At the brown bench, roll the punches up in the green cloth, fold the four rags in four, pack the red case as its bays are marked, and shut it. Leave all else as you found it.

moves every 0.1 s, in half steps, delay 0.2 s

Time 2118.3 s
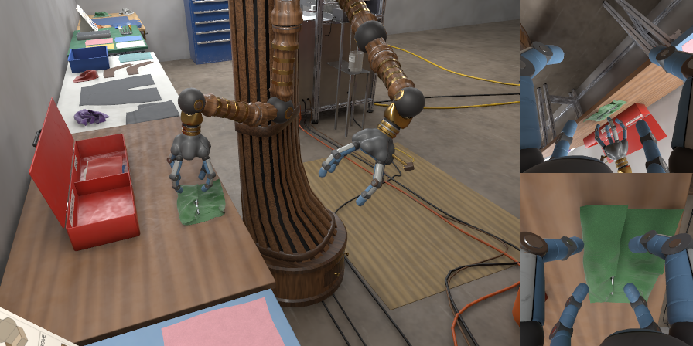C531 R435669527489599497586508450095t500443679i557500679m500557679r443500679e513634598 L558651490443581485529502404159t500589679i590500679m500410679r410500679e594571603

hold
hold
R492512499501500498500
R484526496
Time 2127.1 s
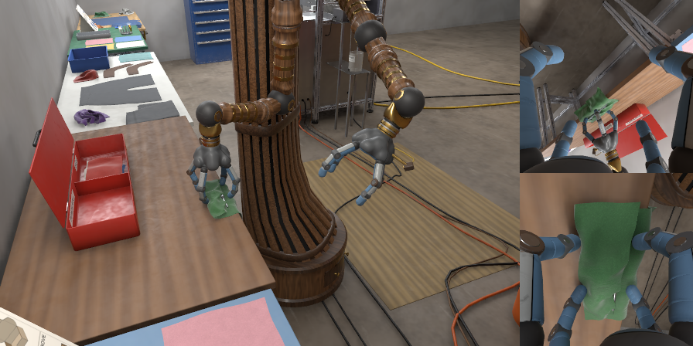C531 R454681532496600499593503463103t500438679i562500679m500561679r438500679e516632616 L558651490443581485529502404159t500589679i590500679m500410679r410500679e594570603

R505508508500504500500
R506508507499504502500m502504501
R506508507r500499500
R506508507i505503501m502505501
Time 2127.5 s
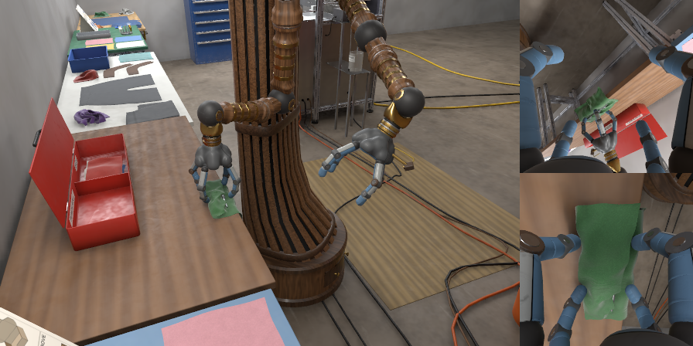C531 R455681533497600499591502459102t500438679i561500679m500560679r438500679e516632617 L558651490443581485529502404159t500589679i590500679m500410679r410500679e594570603

hold
Ri503501500m503507501
Ri498498499
Ri497498499m503508501r501501500
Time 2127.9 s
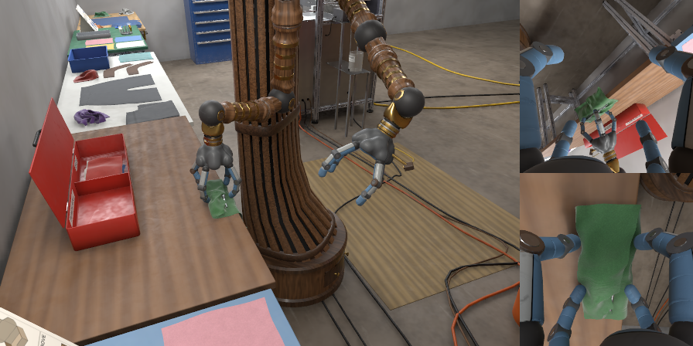C531 R456681533496600498591502458101t500438679i565502680m499559678r438499679e516631619 L558651490443581485529502404159t500589679i590500679m500410679r410500679e594570603

R500506504
Rm502506501
Rm501503501
Rm500501500
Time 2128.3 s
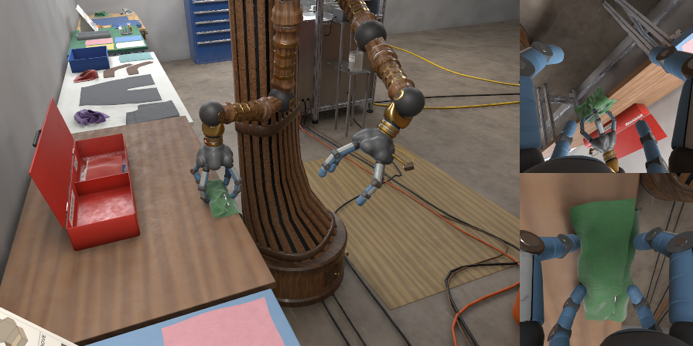C531 R456682534496600498591503458106t500438679i563501679m501564679r438500679e516631619 L558651490443581485529502404159t500589679i590500679m500410679r410500679e594570603

Rt500502500i498500500m499499499r503501500
Rt500505499i493500499m498492498r507501499
Rt500507498i490499498m498489498r511501498
Rt500506499i491499499r509500499
